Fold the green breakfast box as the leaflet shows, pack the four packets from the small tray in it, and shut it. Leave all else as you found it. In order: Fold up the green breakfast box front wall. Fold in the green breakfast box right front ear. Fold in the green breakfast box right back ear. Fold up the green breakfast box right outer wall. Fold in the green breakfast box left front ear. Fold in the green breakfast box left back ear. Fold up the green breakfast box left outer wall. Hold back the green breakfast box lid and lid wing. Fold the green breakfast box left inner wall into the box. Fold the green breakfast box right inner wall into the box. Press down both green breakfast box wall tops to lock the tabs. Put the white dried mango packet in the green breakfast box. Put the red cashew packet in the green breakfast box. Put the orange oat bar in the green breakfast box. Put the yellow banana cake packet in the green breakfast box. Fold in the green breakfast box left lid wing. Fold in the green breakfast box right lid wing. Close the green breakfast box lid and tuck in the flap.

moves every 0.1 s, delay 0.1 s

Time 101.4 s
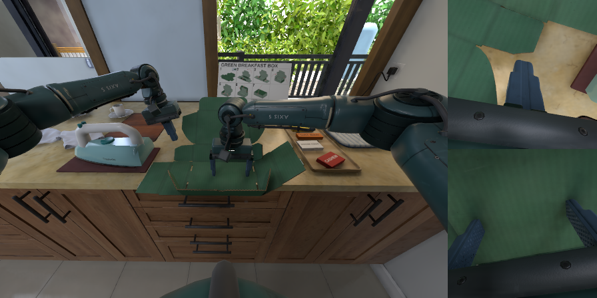C536 R503596340500600501400500502100e572532309 L454582373523597499403523495000e412537306 E500536

L505531493499499496500
L504505484501498498500
L503489483502496500500
L504486484503494500500
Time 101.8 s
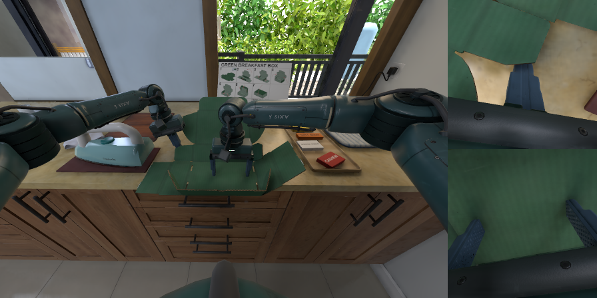C536 R503596340500600501400500502100e572532309 L456591370528596499404528493000e405539304 E500536

L508487484503493499500
L512487484504494498500
L515489484504494497500
L516491485504494497500
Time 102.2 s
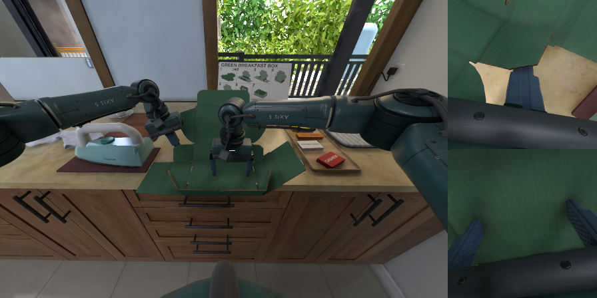C536 R503596340500600501400500502100e572532309 L459585363529595507406530485000e398536298 E500536

L517494486503495497500
L519496487503497497500
L522499491502499497500
L524501494501501497500e505497503
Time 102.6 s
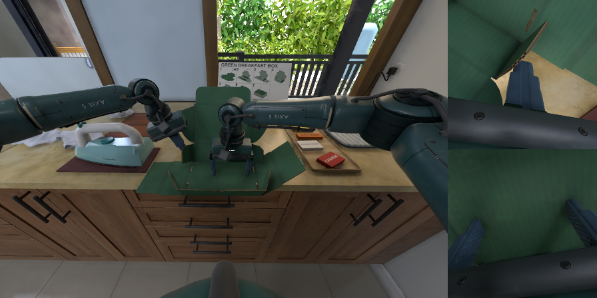C536 R503596340500600501400500502100e572532309 L466582356532594514408535481000e396535297 E500536

L519503498500501498500
L512503500
hold
hold
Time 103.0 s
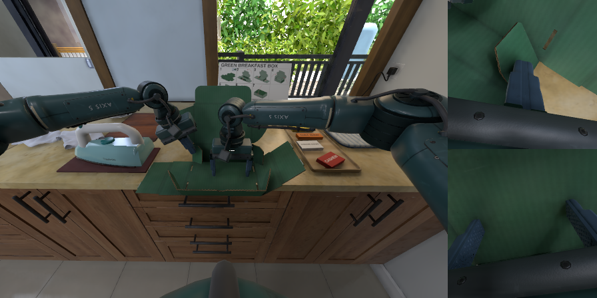C536 R503596340500600501400500502100e572532309 L473583355534593515409537482000e398534298 E500536

L500502501
hold
hold
hold
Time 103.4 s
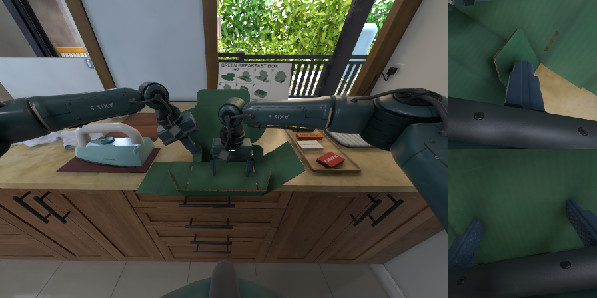C536 R503596340500600501400500502100e572532309 L473583355535593514409537482000e398534298 E500536

L500502501
hold
L500502501
hold
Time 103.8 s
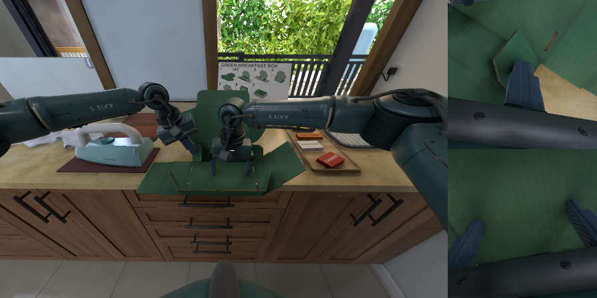C536 R503596340500600501400500502100e572532309 L473583355535593514409537482000e398534298 E500536

hold
hold
L479494502503495496500
L458488499506490491500
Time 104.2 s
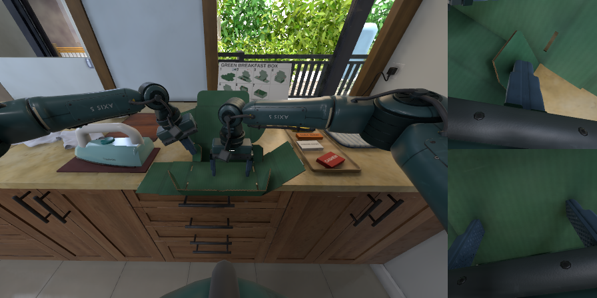C536 R503596340500600501400500502100e572532309 L472583355535592515409537482000e395535296 E500536

L453486484503489488500
L461489467499492488500
L464494460498493488500
L462501461499492488500
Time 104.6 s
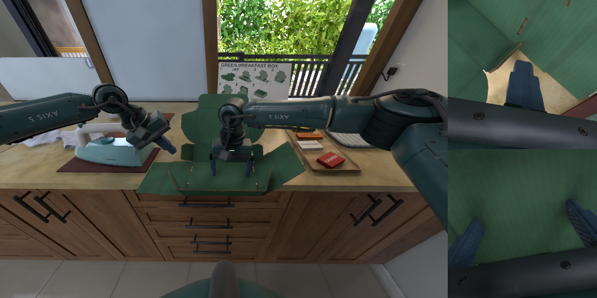C536 R503596340500600501400500502100e572532309 L454577346547585524420553471000e375540275 E500536

L460509464502491488500
L458514467504490488500
L457517470505490488500
L460520473505490488500
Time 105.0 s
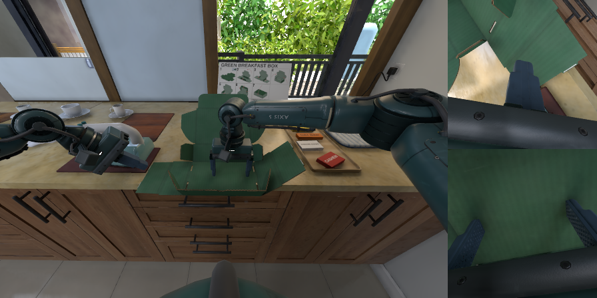C536 R503596340500600501400500502100e572532309 L436581330557574535436567463000e364547244 E500536

L475527481504491492500
L491534490503494496500
L502537495502496497500
L508535497501496498500e501503499
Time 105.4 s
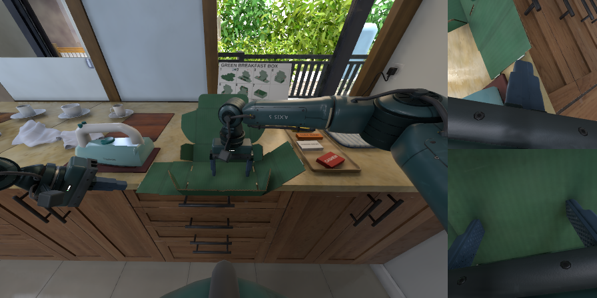C536 R503596340500600501400500502100e572532309 L427593323561565546448576462000e363548230 E500536

L519524501501497498500
L528510506
L522489508499505500500
L510472509498510502500
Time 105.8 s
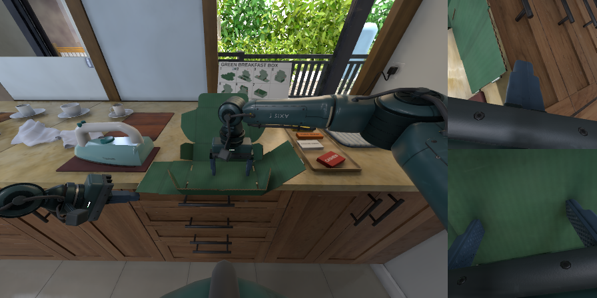C536 R503595340500600501400500502100e572532308 L436600324561563549451578461000e363548236 E500536

L505464512499513503500
R500511499 L509465516499515502500e502495529
R500511499499499500500 L512467520498515504500e505491539
Re499503501 L515469521497515506500e508487546
